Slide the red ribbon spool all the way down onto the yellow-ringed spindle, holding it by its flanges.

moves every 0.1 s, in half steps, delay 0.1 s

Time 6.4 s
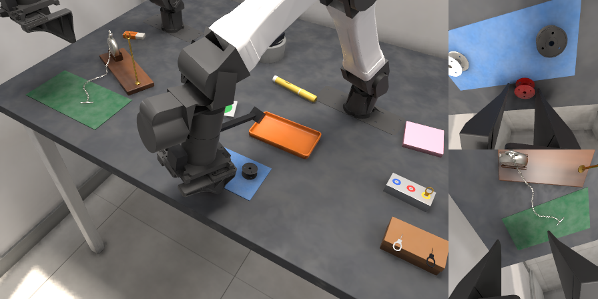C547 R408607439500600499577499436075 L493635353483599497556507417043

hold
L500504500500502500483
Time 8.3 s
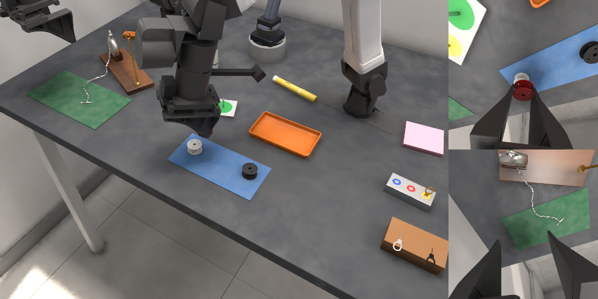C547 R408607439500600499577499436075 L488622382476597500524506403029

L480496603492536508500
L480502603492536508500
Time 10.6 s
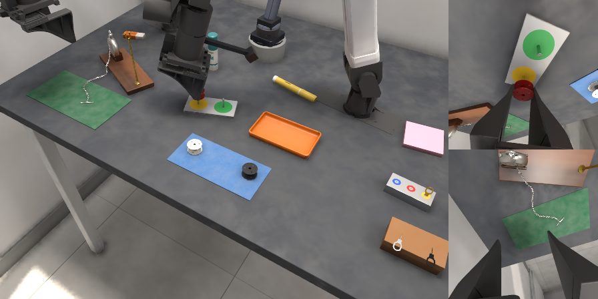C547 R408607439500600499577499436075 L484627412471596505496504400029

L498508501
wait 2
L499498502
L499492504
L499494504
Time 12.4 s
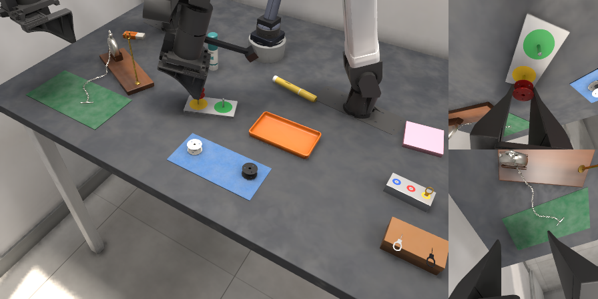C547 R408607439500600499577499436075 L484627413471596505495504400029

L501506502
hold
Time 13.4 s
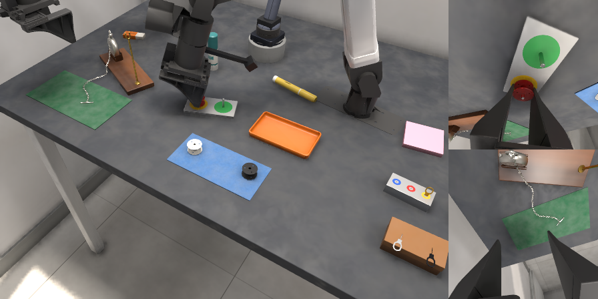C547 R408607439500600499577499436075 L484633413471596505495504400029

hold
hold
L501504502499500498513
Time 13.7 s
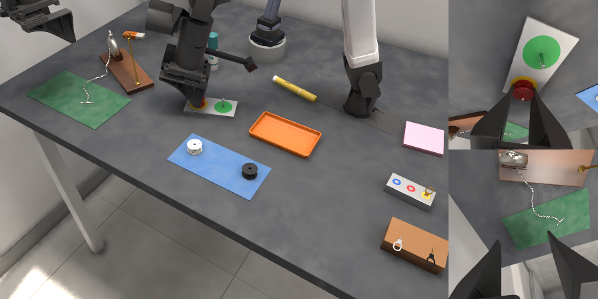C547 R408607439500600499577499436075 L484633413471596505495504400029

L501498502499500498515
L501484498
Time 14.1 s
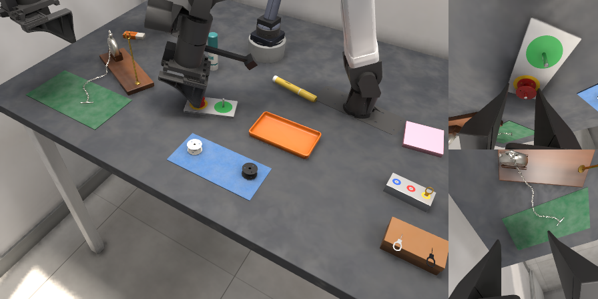C547 R408607439500600499577499436075 L484630413472596506495504400049

L501424498498500501505
L501414498
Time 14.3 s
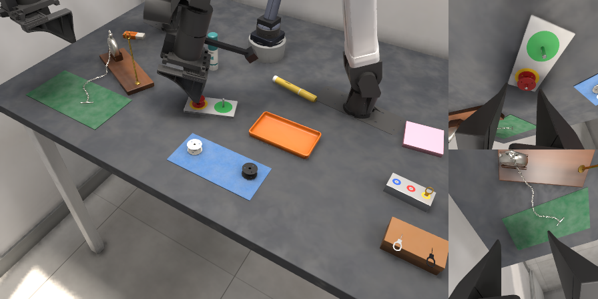C547 R408607439500600499577499436075 L484624413471596505495504400054

L501412496
L503426497
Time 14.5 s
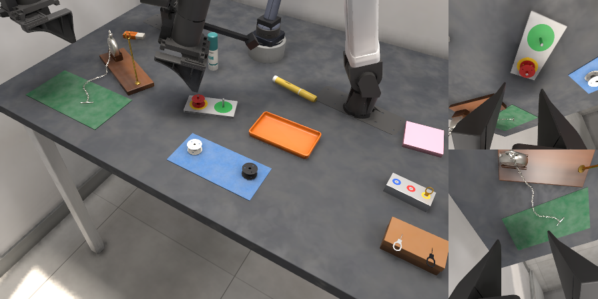C547 R408607439500600499577499436075 L484615413471596505495504400054

L503444497
L503466497
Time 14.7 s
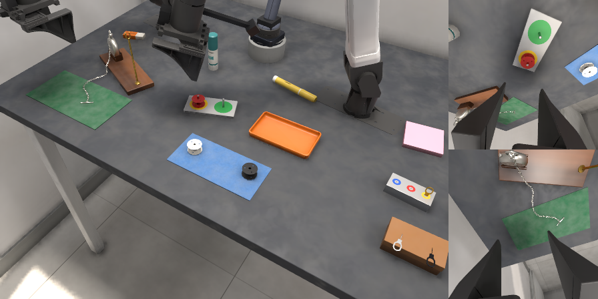C547 R408607439500600499577499436075 L484610413471596505495504400054

L502484499500498500503
L501494498
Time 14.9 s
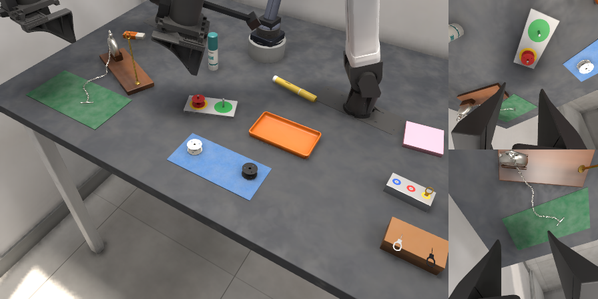C547 R408607439500600499577499436075 L484608413472596505495504400057

hold
hold
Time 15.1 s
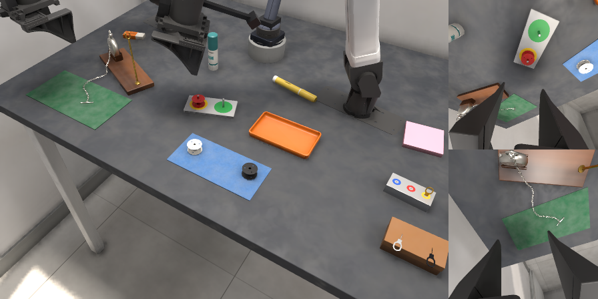C547 R408607439500600499577499436075 L484608413472596505496504400057

hold
hold
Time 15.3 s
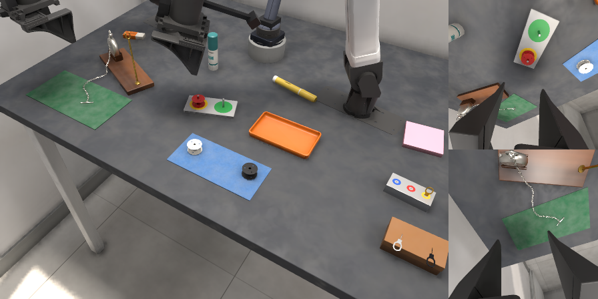C547 R408607439500600499577499436075 L484608413472596505496504400057

hold
hold
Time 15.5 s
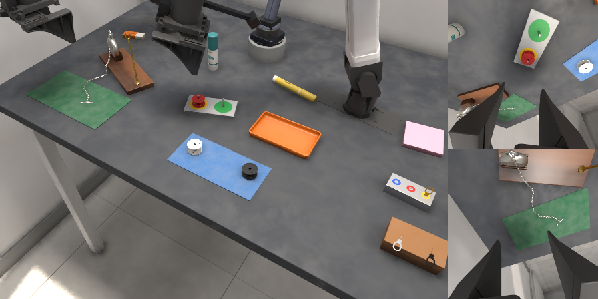C547 R408607439500600499577499436075 L484608413472596505496504400057

hold
hold
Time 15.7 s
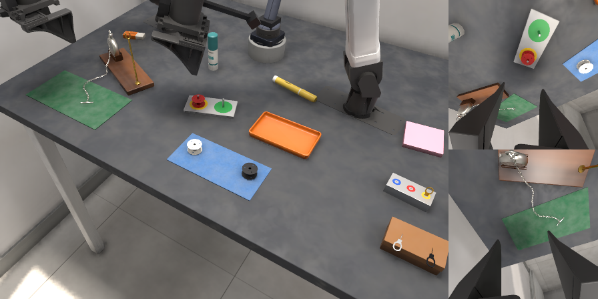C547 R408607439500600499577499436075 L484608413472596505496504400057

done
